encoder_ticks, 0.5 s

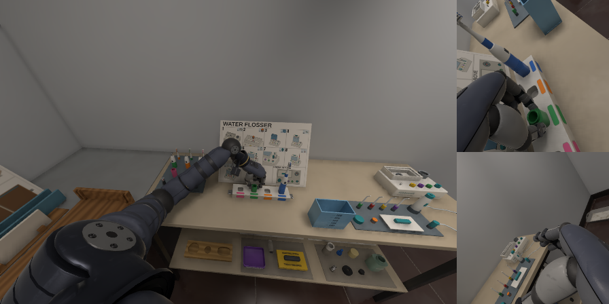R joints -36 31 77 129 99 -57 54, 336 -471 290, 71 67 -21, 69 -72 3, 96, tips 15 -12 123, 21 106 124, 4 106 125, -13 107 122, -28 104 102. L joints 35 37 -23 95 68 -82 -32, 555 220 53, 2 0 -100, -53 85 0, 8, tips 15 -30 124, 15 -62 125, 6 -45 63, -10 -43 56, -22 -42 51. Torso joints 640. Base. Head 36 36. Camera 118 50 568, 66 47 -58, 58 -81 0
1634,2406,2925,3520,3172,1405,2659,96,15,-12,123,21,106,124,4,106,125,-13,107,122,-28,104,102,2451,2470,1789,3134,2816,1115,1685,8,15,-30,124,15,-62,125,6,-45,63,-10,-43,56,-22,-42,51,640,0,0,2048,2453,2457

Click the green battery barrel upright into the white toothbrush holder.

1634,2410,2922,3521,3168,1407,2665,96,15,-12,123,21,106,124,4,106,125,-13,107,122,-28,104,102,2440,2466,1783,3118,2810,1127,1671,0,20,-69,104,23,-25,105,6,-45,63,-11,-43,55,-21,-42,51,639,0,0,2048,2452,2457
